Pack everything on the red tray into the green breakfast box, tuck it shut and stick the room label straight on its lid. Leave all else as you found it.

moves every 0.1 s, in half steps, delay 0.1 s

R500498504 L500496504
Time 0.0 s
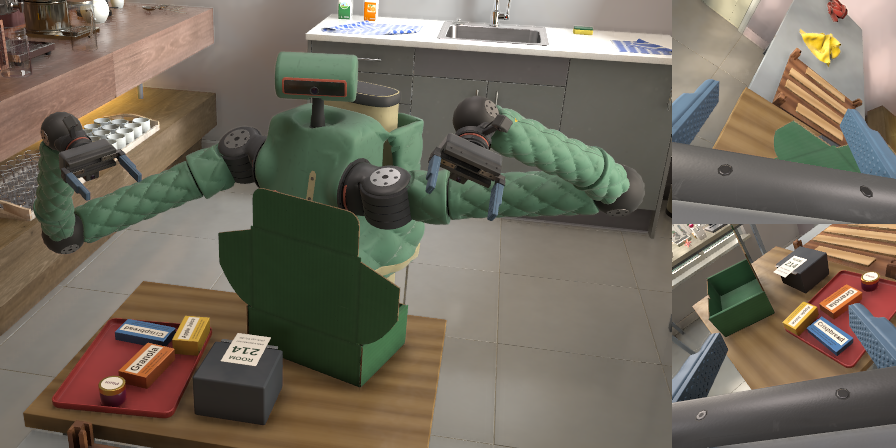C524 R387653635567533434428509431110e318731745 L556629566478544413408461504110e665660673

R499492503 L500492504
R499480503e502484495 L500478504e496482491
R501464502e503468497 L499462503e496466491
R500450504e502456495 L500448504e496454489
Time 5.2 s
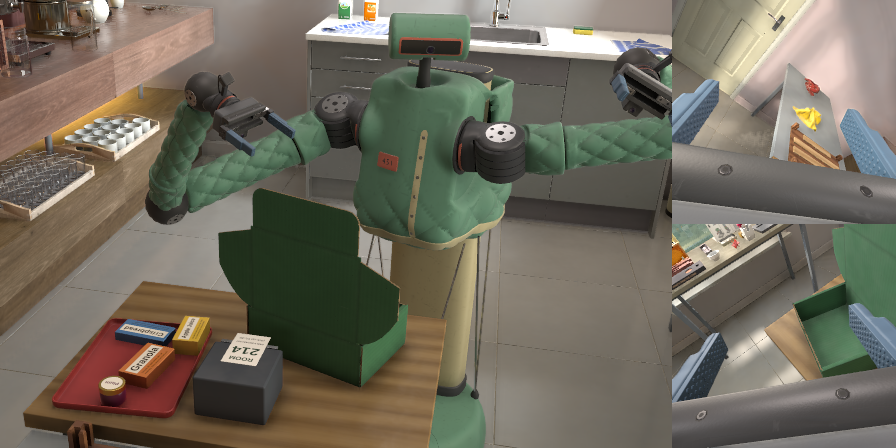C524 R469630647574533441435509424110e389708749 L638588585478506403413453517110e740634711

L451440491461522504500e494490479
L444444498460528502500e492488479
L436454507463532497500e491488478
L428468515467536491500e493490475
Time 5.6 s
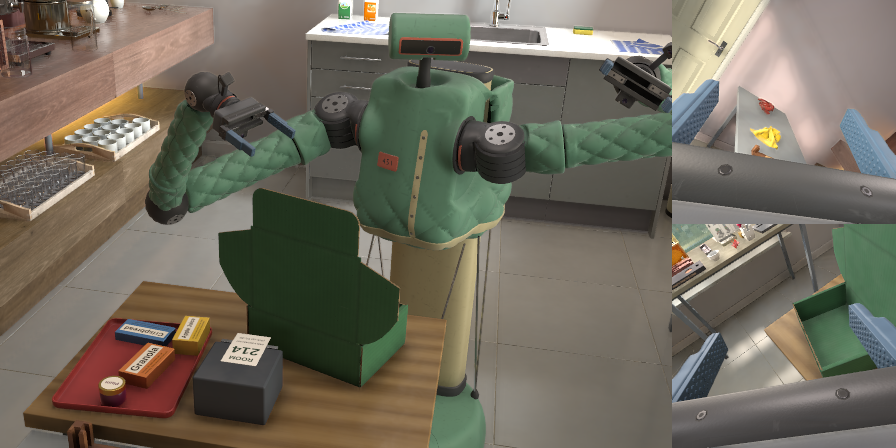C524 R469630647574533441435509424110e389708749 L628579583463483409419459541110e740631710

L421482522472540487500e491490471
L419502529476544481500e489490472
L420522533481544477500e490490474
L426540535486544473500
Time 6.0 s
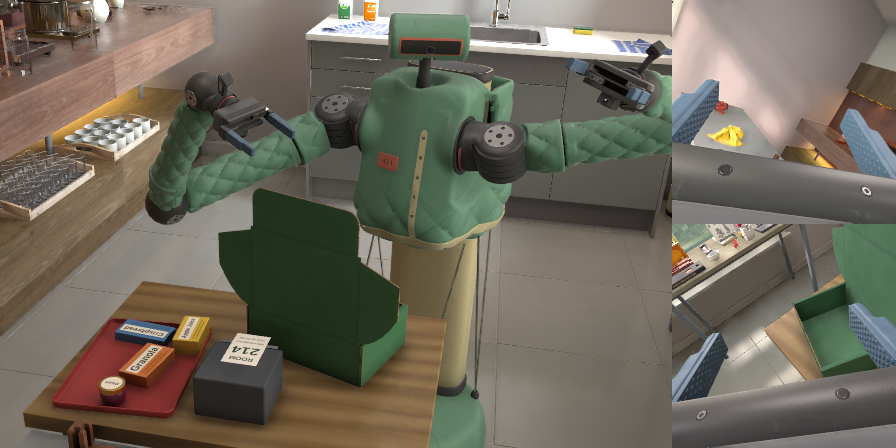C524 R469630647574533441435509424110e389708749 L610578588433473431434480572110e738628706

L430558535492542467500e489490472
L438572534496540463500e490486474
L448586533502536461500e488484475
L461592528506530459500e490490474
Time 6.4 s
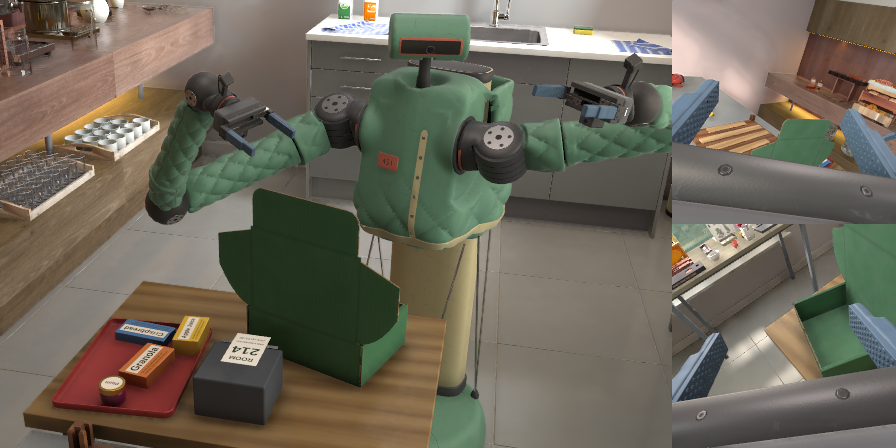C524 R469630647574533441435509424110e389708750 L597593594412491454454496589110e736625703

L474598523509526458500e491490476
L488594520509522458500e489488476
L498592516512518459500e490486478
L505586513511512462500e490490478
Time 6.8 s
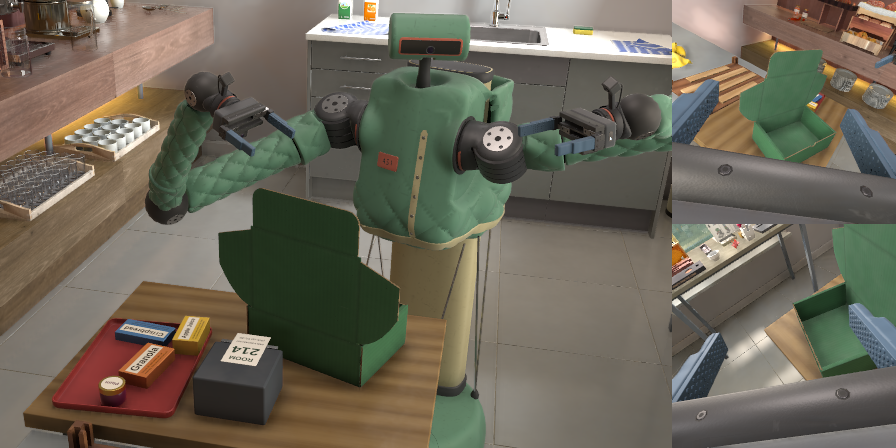C524 R469630647574533441435509424110e389708750 L594614598407522470469501595110e735623701

L510576509510508466500e491494478
L514566508510506470500e492496479
L515554505509504473500e492496479
L513540506507504480500e493498481
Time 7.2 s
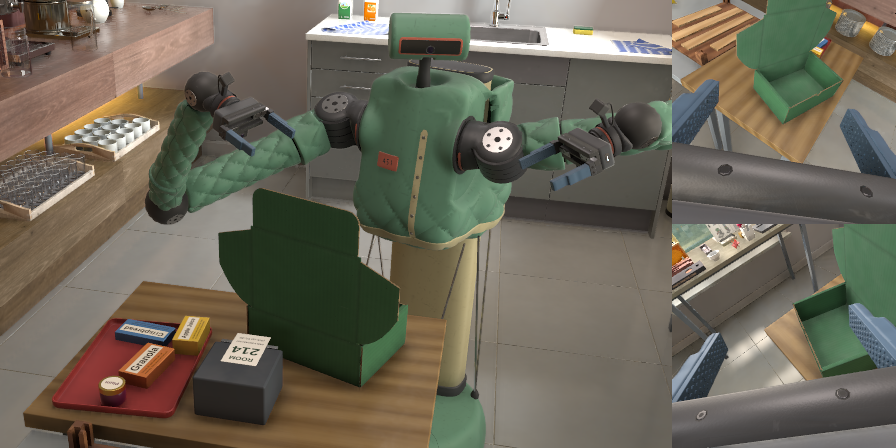C524 R469630647574533441435509424110e389708750 L596629598413543476474500596110e734622699

L508526505505502485500e494496483
L506514504e494500485
L501504504500500496500
hold
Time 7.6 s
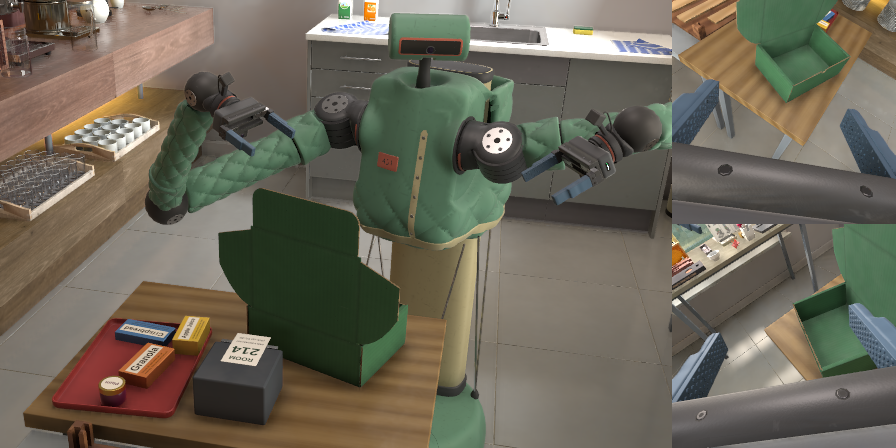C524 R469630647574533441435509424110e389708750 L598634598416550478475500597110e734621699

hold
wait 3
L500494506
L501492508
hold
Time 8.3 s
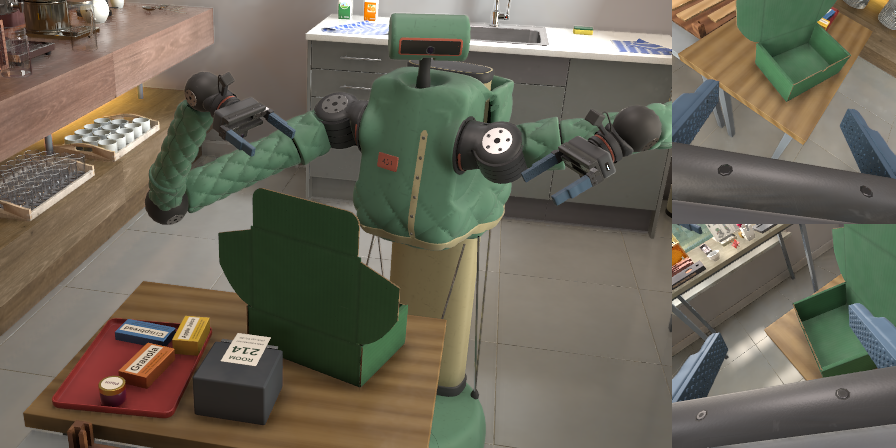C524 R469630647574533441435509424110e389708749 L598633599416550478475500597110e734621699

hold
hold
hold
Le502526478
Le504544471
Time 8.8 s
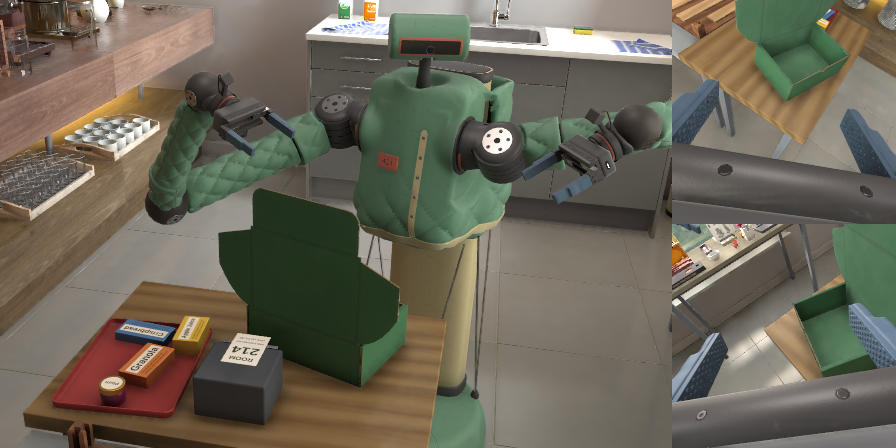C524 R469630647574533441435509424110e389708750 L598633599416550478475500597110e734622699

Le502548467
Le503548469
Le500546468
Le498546467
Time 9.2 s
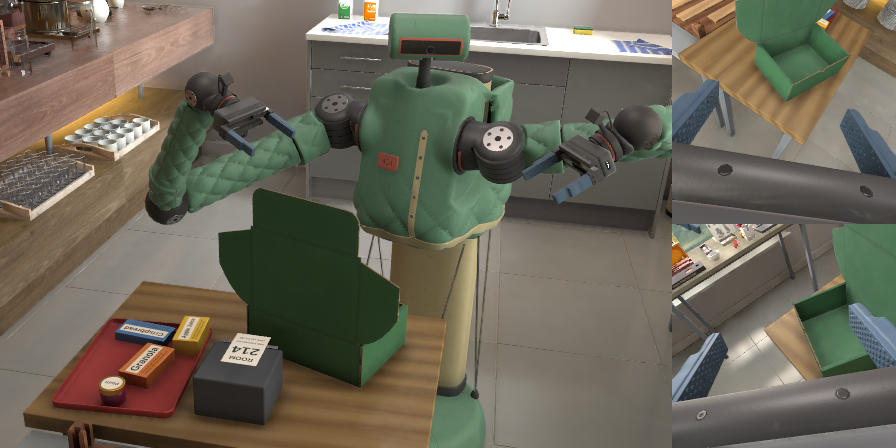C524 R469630647574533441435509424110e389708750 L598633599416550478475500597110e735632695

Le499546468
Le497542469
Le498540473
Le495540470
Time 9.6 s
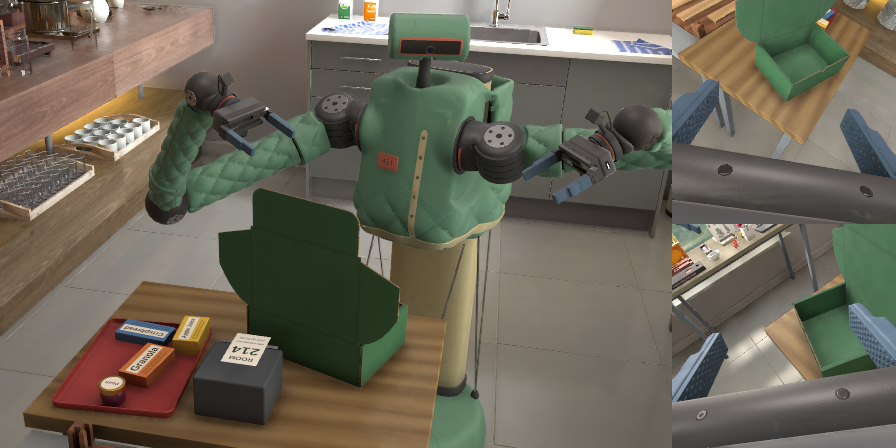C524 R469630647574533441435509424110e389708750 L598633599416550478475500597110e736640691

Le496540472
Le494532474
Le495530476
Le495532476
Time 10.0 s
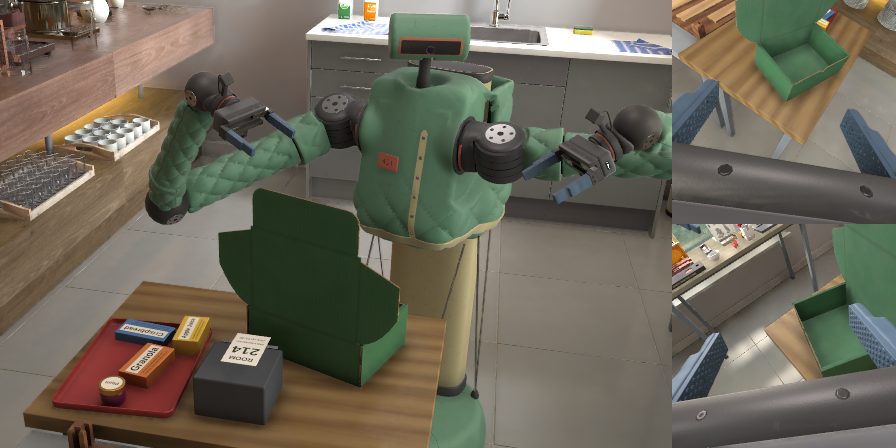C524 R469630647574533441435509424110e389708750 L598633599416550478475500597110e736646688

Le493528475
Le493526477
Le494524479
Le491522478
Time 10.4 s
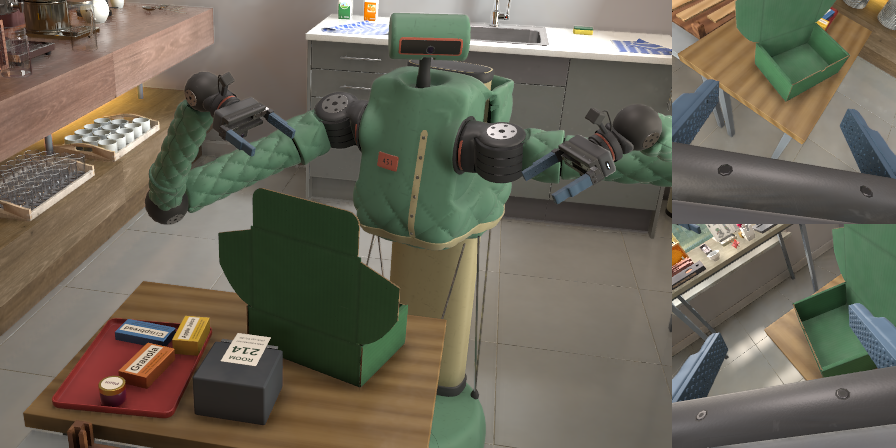C524 R469630647574533441435509424110e389708750 L598633599416550478475500597110e735650686

L498496505e491522478
Le491522478
hold
hold
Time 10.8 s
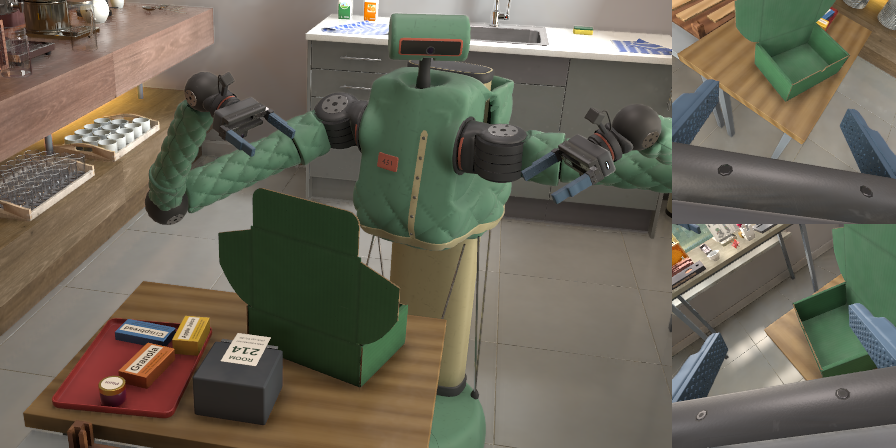C524 R469630647574533441435509424110e389708749 L598633599416550478475500597110e734655684

hold
R490508495501498502500 L491500499500502500500
R479520484502496506460 L479506495499504498460
R462540468504492509460 L463516486499508496460
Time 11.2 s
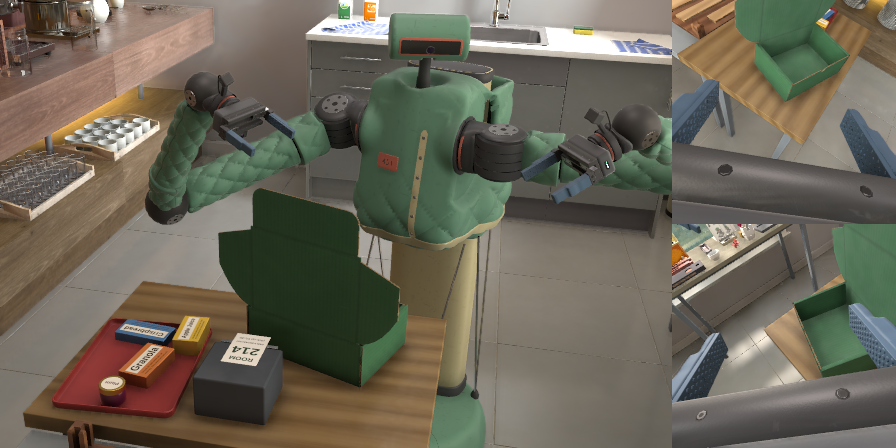C524 R468631646574534442436509424110e389708750 L597634599416550479476500597110e733655681

R449554455503488514463 L450522481500510494460
R439564446504488516500 L440526478500510494460
R436564445506488515500 L436528478500510494500
R434566446506486517500 L436528479500512494500
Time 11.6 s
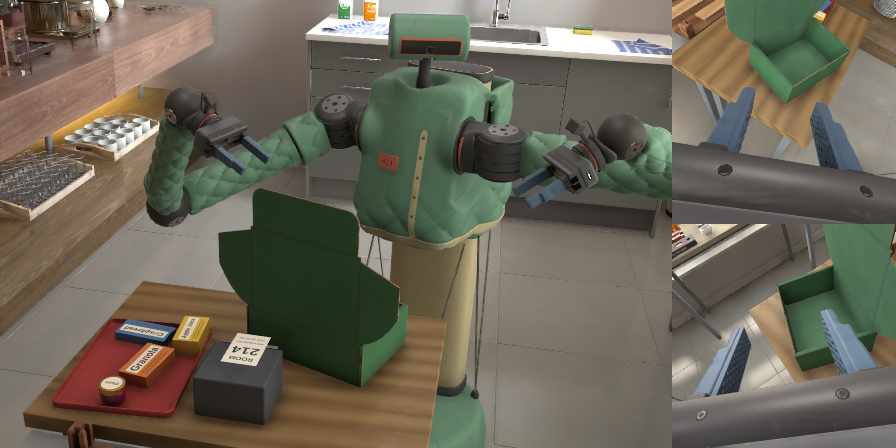C524 R457644635575543449442506419065e390709748 L586639594417554485482501598040e726657668

R434564446505486518500 L438526479500512494500
R434566444505486518500 L438528479500512494500
R434566444505488518500 L438530477500510494500
R434564444505488518500 L438528477500510494500e439514429
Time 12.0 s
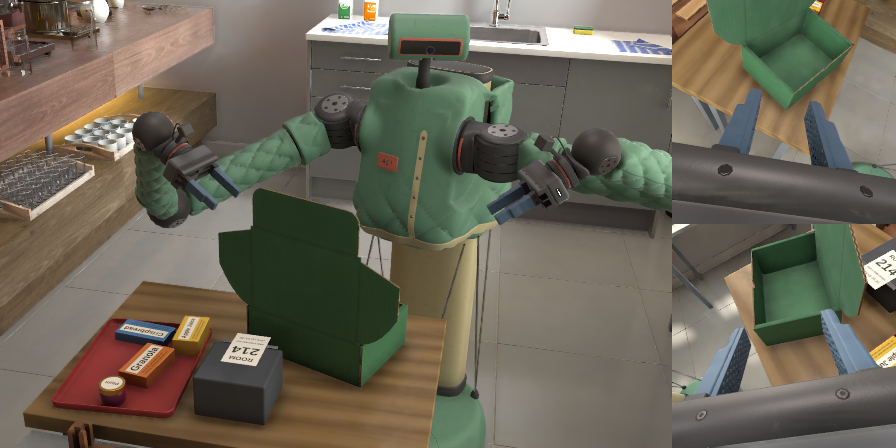C524 R443658623574553459451503413065e392707742 L573646588419558492491501600040e716660653

R432564445505488518500e517482455 L438526479500512494500e439510429
R432564445505488518500e519480450 L438526479500512494500
R434566444506488517500 L438528479500510494500
R431566443507488519500 L436528478499510492500
